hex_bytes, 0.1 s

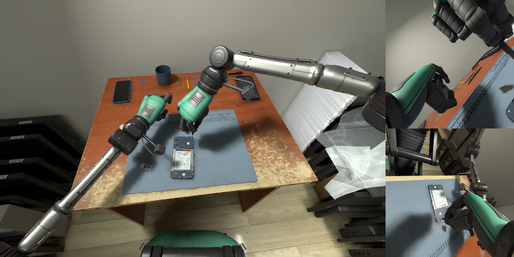R 5 412 314, -3 99 11, -74 5 -67, 0, tips 13 38 125, 21 48 122, 4 54 123, -9 33 67, -19 34 62. L -93 434 435, 26 63 73, -38 76 -52, 10, tips 17 -29 107, 18 -65 108, 6 -43 74, -10 -40 66, -21 -40 60. Base. Head 0 44. Camera 1258, 0 80 60, 100 0 0

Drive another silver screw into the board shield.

800800800800800800FEC800800800800800800800800800800800800800800800800800800800800800E47800800800800800800800800800800800800800800800800800800800800
